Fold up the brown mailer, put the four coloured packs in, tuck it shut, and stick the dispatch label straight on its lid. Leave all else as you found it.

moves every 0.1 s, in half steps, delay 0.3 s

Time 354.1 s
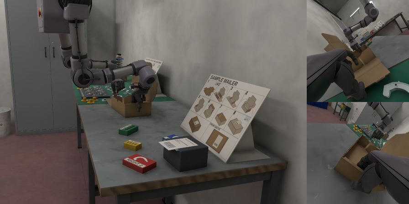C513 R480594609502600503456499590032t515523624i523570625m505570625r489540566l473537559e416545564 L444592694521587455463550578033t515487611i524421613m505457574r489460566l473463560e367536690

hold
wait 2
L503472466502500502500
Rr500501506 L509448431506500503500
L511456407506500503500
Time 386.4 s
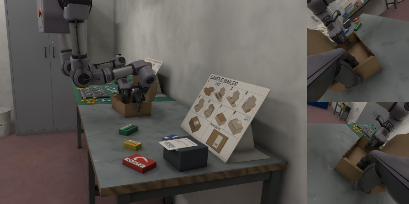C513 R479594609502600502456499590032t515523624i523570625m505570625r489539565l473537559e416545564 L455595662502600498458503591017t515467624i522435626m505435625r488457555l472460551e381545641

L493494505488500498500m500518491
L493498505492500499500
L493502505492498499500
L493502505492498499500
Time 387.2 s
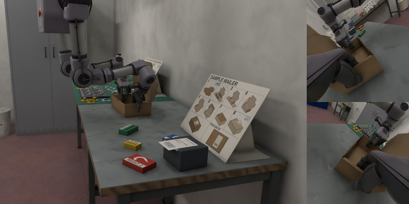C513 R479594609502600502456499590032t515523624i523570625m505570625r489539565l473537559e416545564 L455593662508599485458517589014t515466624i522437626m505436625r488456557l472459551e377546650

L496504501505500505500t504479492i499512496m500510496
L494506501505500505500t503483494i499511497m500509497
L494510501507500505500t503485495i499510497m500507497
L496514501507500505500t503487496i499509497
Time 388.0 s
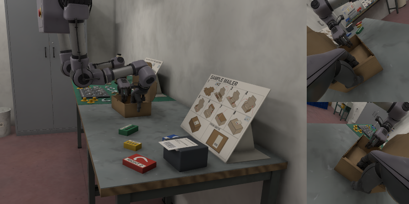C513 R479594609502600502456499590032t515523624i523570625m505570625r489540566l473537559e416545564 L455595662504600492458509590016t515467624i522436626m505436625r488457556l472459551e379545646

hold
Lt501491497i499507498m500505499
Lm500504499
Rr500499506
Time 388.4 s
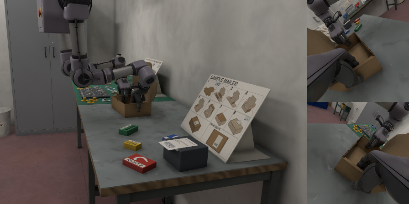C513 R479594609502600502456499590032t515523624i523570625m505570625r489540565l473537559e416545564 L455595662502600498457503590017t516467624i522435626m505435625r488457556l472459551e381545642

hold
L492518501t501491498
L492520501
L492520501
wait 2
L491508503494500501500t501482494i499512496m500509497r500501502l500501501
L491496505486500498500t503470487i499518493m500515494
L491492507485500495500t504463482i498522492m500518492
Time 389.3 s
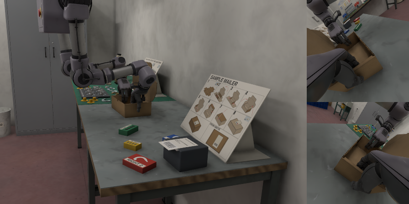C513 R479594609502600502456499590032t515523624i523570625m505570625r489539565l473537559e416545564 L455595662502600498457502590017t516468624i522435626m505435625r488457555l472459551e381545641

L493490505486500496500m500518492
L493494505488500496500t505463482r500500499l500499499
L493498505490500496500
L493502505492500499500t506463481
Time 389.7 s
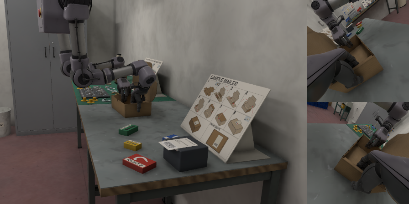C513 R479594609502600502456499590032t515523624i523570625m505570625r489539565l473537559e416545564 L455594662505600491458510590015t515466624i522436625m505436625r488457557l472460552e379546646

L493502505494500499500
hold
Rr500500506
L493502503496498501500
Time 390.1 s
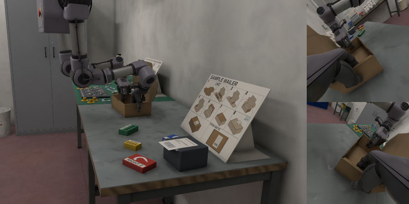C513 R479594609502600502456499590032t515523624i523570625m505570625r489539565l473537559e416545564 L455593662507599486459516590014t515466624i522437626m505436625r488456557l472459551e377546649

hold
Rr500501505
L495502503496500499500
L493502505486500496500t506464481i498521491m500518490
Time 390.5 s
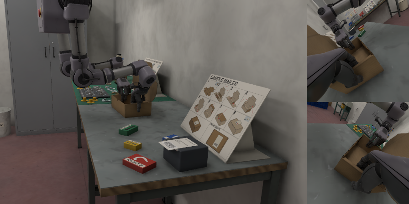C513 R479594609502600502456499590032t515523624i523570625m505570625r489539565l473537559e416545564 L455593662508598485458517589014t515466624i522436626m505436625r488456556l472459551e377546650

Rr500500506 L493502505477500492500
L493502507473500490500
L493502507471500489500
L493502507469498489500
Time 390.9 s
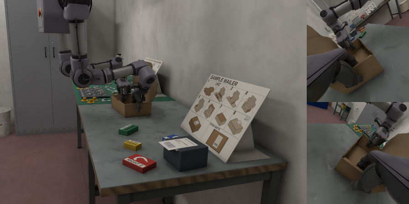C513 R479594609502600502456499590032t515523624i523570625m505570625r489540565l473537559e416545564 L455593662510597480459523588014t515466624i522437626m505437625r488456556l472459551e376546652

L493502507467498489500
L493502507466500486500
L495502507468500487500
Rr500500507 L495502505477498492500
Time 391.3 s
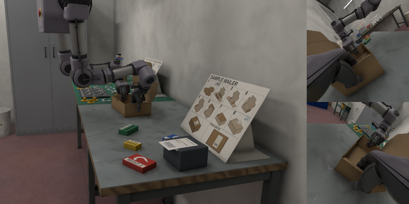C513 R479594609502600502456499590032t515523624i523570625m505570625r489540565l473537559e416545564 L454594663519591462462542582014t515466624i522437626m505437625r488456557l472459551e372545661

L496500501
Lt507466482m500517491
hold
L496498499494500499500
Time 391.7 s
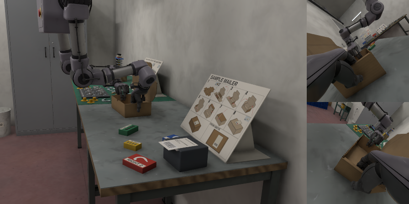C513 R479594609502600502456499590032t515523624i523570625m505570625r489540565l473537559e416545564 L454594663525582448466557574012t515464623i522438625m505438625r488456557l472459551e371544669

L496500501488500496500
L495502503481500493500
L495500503477502492500
L495498503477502490500
L495498503477500490500
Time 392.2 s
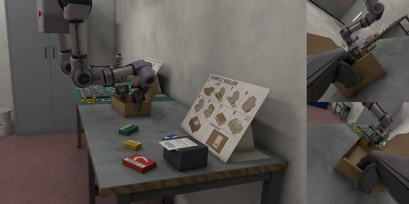C513 R479594609502600502456499590032t515523624i523570625m505570625r489540565l473537559e416545564 L454594663526581447466559573012t515464623i522437625m505437625r488457556l472459551e371544670

Rr500499506 L495498503477500490500
L495498503481500491500
Lt508466483i498524492m500519489
hold
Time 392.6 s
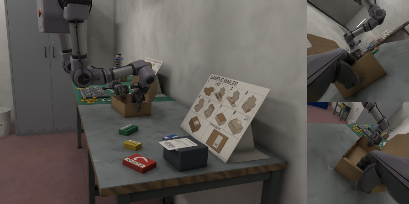C513 R479594609502600502456499590032t515523624i523570625m505570625r489540566l473537559e416545564 L454594663529573438469568566014t515465623i522434625m505437626r488457556l472459551e373543673

hold
L494498499505496493500t507472489i498521494m500516491
L493496495521492493500t506478492i498518495m500513492
L491496492528488492500t505482494i499515496m500512493
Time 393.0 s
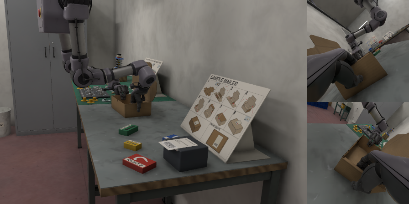C513 R479594609502600502456499590032t515523624i523570625m505570625r489539566l473537559e416545564 L454594664531571436469571564015t515465623i522433625m505437626r488457556l472459551e374543674

L493498493530486493500t504484495i499511497m500510494
L493500493532486493500t503486496i499509498m500509495
L495502491534488493500t503488496i499507498
L495502491536490492500t502489497i499507499m500508496
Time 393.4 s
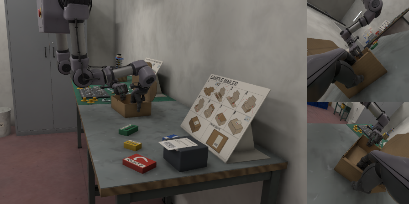C513 R479594609502600502456499590032t515523624i523570625m505570625r489539566l473537559e416545564 L454594663537581454466558574013t517465624i522437625m505437625r488457556l472459551e366544669

Rr500500506 L495502491538492492500t502490497i499506499
L495504491538492492500
Rr500501506 L497506491536492492500t501491497i500505498m500507497
L495506491537492494500m500506497
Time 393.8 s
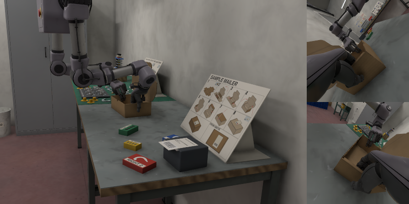C513 R479594609502600502456499590032t515523624i523570625m505570625r489539565l473537559e416545564 L454594663544588480462538584012t517465624i522438625m505437625r488457556l472459551e358545658

L495508493535494496500
L497506495523496498500t500492498
Lm500505498
L496506499
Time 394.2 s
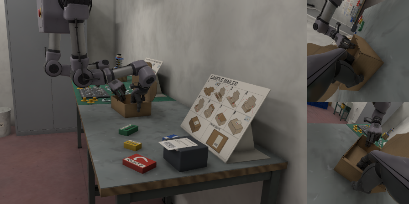C513 R479594609502600502456499590032t515523624i523570625m505570625r489539565l473537559e416545564 L454594662549587506459517590011t518465624i522438625m505438624r488457556l472459551e356545642

hold
Lt500489496i499507499m500506498
Lt501477490i499513496m500511495r500501501l500501501
Lt503467483i499518493m500516492
Li498519492
L496504499498500500500t504468483m500517491l500500499
L496504499494500497500m500517492r500499499
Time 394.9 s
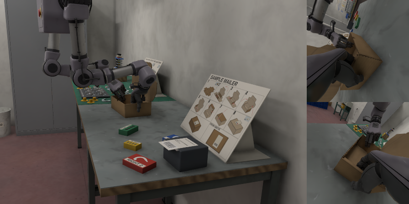C513 R479594609502600502456499590032t515523624i523570625m505570625r489540565l473537559e416545564 L454594662549586513458511590010t517464624i522438625m505439623r488457556l472460551e357544635

L496504501489500494500t503469484l500499499
L498502502483500493500i499515495
L498502502481500493500m500516492
L497502504481500491500i499515494
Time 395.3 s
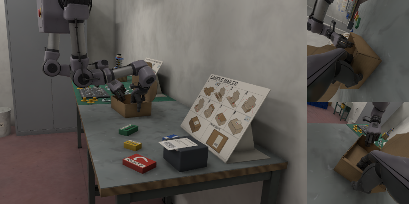C513 R479594609502600502456499590032t515523624i523570625m505570625r489539565l473537559e416545564 L454595662550586512458512590004t516460622i521442624m505441622r488457556l472460551e356544636

L497502504481500491500t505471485
hold
hold
hold
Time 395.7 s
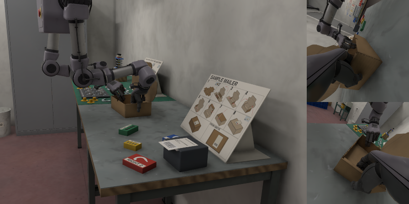C513 R479594609502600502456499590032t515523624i523570625m505570625r489539565l473537559e416545564 L453595663555584501459526587004t515460622i521442625m505440623r488457556l472459551e352545645

L502500498500504514500m500518490
L504498499501506529500
L506498499504506535500
L506498499504506535500
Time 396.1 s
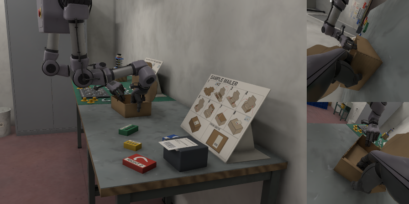C513 R479594609502600502456499590032t515523624i523570625m505570625r489539565l473537559e416545564 L453595663556582497460531586004t515460622i521442625m505439624r488457556l472459551e350544648

L504500499502506535500
L504502499501504533500
L504506499501502533500
L504508499501500531500i499516493m500515493
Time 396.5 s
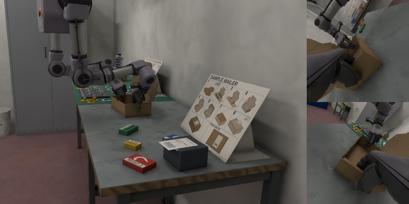C513 R479594609502600502456499590032t515523624i523570625m505570625r489539565l473537559e416545564 L454595663536593497459519589004t515460622i521442625m505441622r488457556l472459551e362546645

L504512499501500533500
L504516499501502533500
L502516500500500522500t505468483m500511496
hold
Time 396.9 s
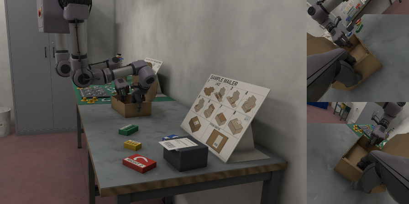C513 R479594609502600502456499590032t515523624i523570625m505570625r489539565l473537559e416545564 L454595663516599498458509590004t515461623i521443625m505442622r488457555l472459551e373546643

Rr500501507
hold
Lt503475488i499512495m500509496
Lt501491497i500504499m500503499r500500501
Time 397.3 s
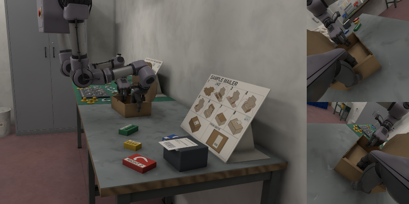C513 R479594609502600502456499590032t515523624i523570625m505570625r489539565l473537559e416545564 L454595662504600499458502591004t515461623i521443625m505443622r488457554l472459551e380545641

Lt500501500i500499500m500499500r500500501
Lr500500501
L498516502i500499500m500499500
Lt500500499i500499500m500499500r500500501
Lt500501499i500497500m500497500
Lt500508500i501493500m500492501r500501502l500501502
Lt500512501i501490501m500488502r500501506l501502505
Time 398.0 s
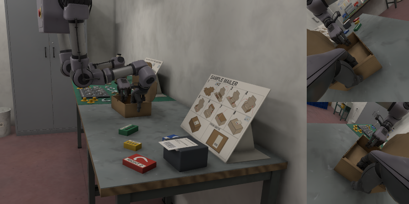C513 R479594609502600502456499590032t515523624i523570625m505570625r489540565l473537559e416545564 L455595662504600499458502591008t515465624i521442625m505442622r488457554l472459551e380545641

Lm500491502r500502512l501503505
Lt500505501l500502505
Lm500500501r501503512l500500504
Li500499500r500500513l500500503
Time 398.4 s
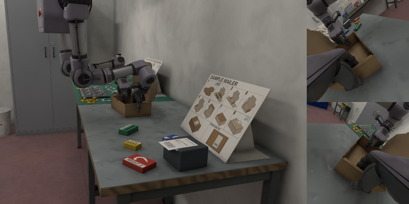C513 R479594609502600502456499590032t515523624i523570625m505570625r489540565l473537559e416545564 L455595662504600499458502591027t515474624i522433625m505431624r488458555l473461554e380545641

Lt500499500r500499513
L492522497r500498513
hold
Lr500497511
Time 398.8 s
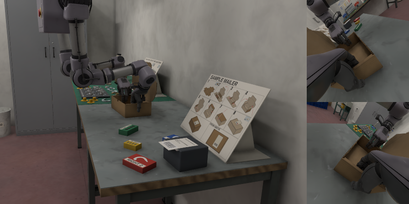C513 R479594609502600502456499590032t515523624i523570625m505570625r489540565l473537559e416545564 L455594663504600499457503590032t515477624i522430626m505430625r489461562l473462559e380545642

Lr500496511
hold
L495526493r500496511
Lr500496510
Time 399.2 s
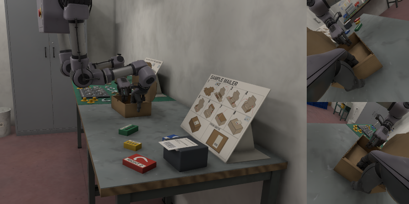C513 R479594609502600502456499590032t515523624i523570625m505570625r489539565l473537559e416545564 L455594663505600499457503590031t515476624i523430626m505430625r489462565l473463559e380545642

Rt500498500i500502500m500502500r500501508 Lt500501500i500499500m500499500r500495510
R495512493503500509500t500494500i501506500m500506500 L495518493493502507500t500505500i500495500m500495500
R497506493508500511500t500491500i501509500m500509500 L495512493487502504500t500508500i501492500m500492500
R499502494512502512500t500492500i501508500m500508500 L495504495485502504500t500509500i501491500m500491500
R501494494513502510500r500501505 L495494495486500502500r500497508
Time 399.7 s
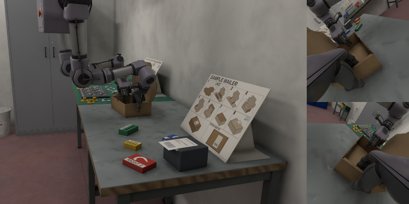C513 R479594609502600502456499590032t515523624i523571625m505571625r489539565l473537559e416545564 L455594664505600499457504590032t515476624i523430626m505430625r489461565l473463559e379545642

R501470496511500508500 L494470497488500500500r500499504
R501444496507500505500r500500499 L496444499490500498500r500501502
R499424492506504501500r500500495 L491426505494498497500r500502494
R491420482507508497500r500500495 L478420509499494496500r500503492
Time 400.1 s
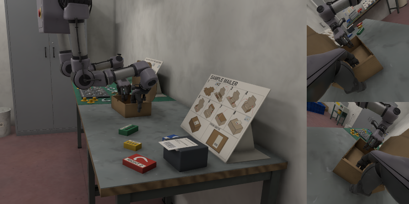C513 R479593609496599511458488590051t515514624i524580625m505580625r489540571l473537559e419546558 L454592663507599489458513590050t515486624i523420626m505420625r489457573l473463559e377546648

R478424458507512493500r500500496 L454424511504486490500r500502493
R469430438506518487500 L432430517506480487500
R461440427507522483500 L420440517508478485500
R462452433507522483500 L424452518509478483500
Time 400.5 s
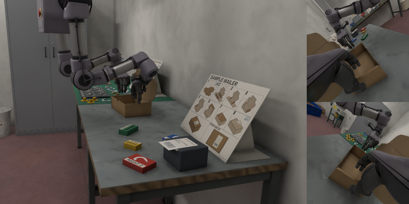C513 R479578607496599516460484590052t515513624i524581625m505581625r489540568l473537559e419546552 L452577664510598486456517588052t515487624i524420626m505419625r489459570l473463559e373546651

R477470456506514489500 L452470508
R490490486 L482492501501496496500
R506498501 L504500503
hold
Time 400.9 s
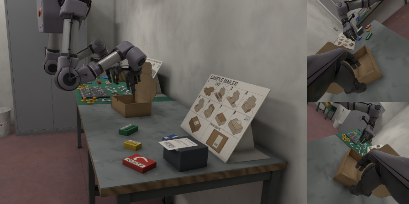C513 R472564593510597520472484595052t515513624i524581625m505581625r489540566l473537559e408543526 L438564668522597495444517581052t515487624i524420626m505419625r489460567l473463559e345542661

hold
hold
L502502500
L502502500
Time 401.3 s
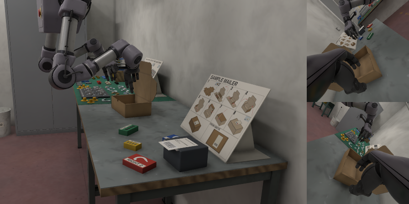C513 R471562591512597521474482595052t515513624i524581625m505581625r489540566l473537559e407541521 L435562668524597496443518580052t515487624i524420626m505419625r489460567l473463559e340540664

hold
hold
hold
R500498500 L500496500
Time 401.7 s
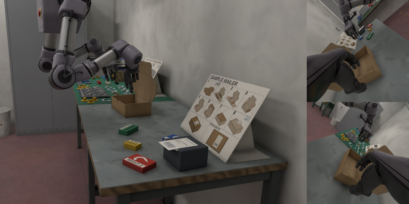C513 R471563591512597521474482595052t515513624i524581625m505581625r489540566l473537559e407541521 L435563668524597496443518580052t515487624i524420626m505419625r489460567l473463559e340541663

R500486500e498486502 L500486500e500484502
R500470500e498468502 L500470500e498466500
R500456500e500456502 L500456500e500456502
R500448500e502458498 L500448500e499456506
R500450500e504458499 L500450500e499458506
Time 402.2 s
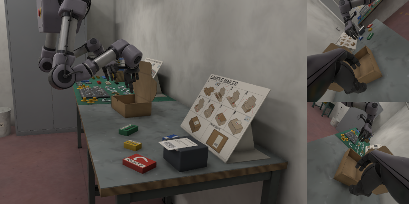C513 R471561591512597521474483595052t515513624i524581625m505581625r489540566l473537559e407540521 L436561668524597496443518580052t515487624i524420626m505419625r489460567l473463559e341540664

R500458500e500460500 L502460500e500458502
R500462500e498460500 L500462500e500460500
R500460500e500458500 L500458500e498458502
R500460500e500460500 L500460500e498458500
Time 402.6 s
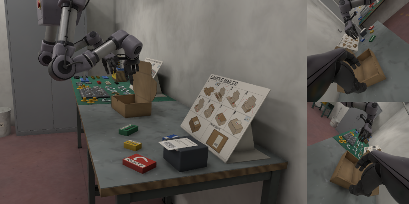C513 R471550591512597521474483595052t515513624i524581625m505581625r489540566l473537559e408531521 L436550668524597496443518580052t515487624i524420626m505419625r489460567l473463559e340530665

R500462500e498458502 L500464500e498458498
R500474500e493460505 L500476500e499462492
L500490500
hold
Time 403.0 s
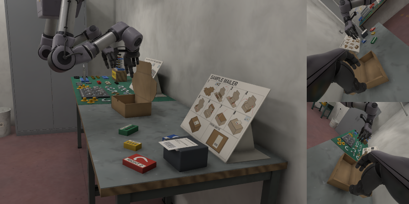C513 R471542591512597521474483595052t515513624i524581625m505581625r489540566l473537559e408522521 L436542668524597496443518580052t515487624i524420626m505419625r489460567l473463559e341521665

hold
hold
hold
B499499500
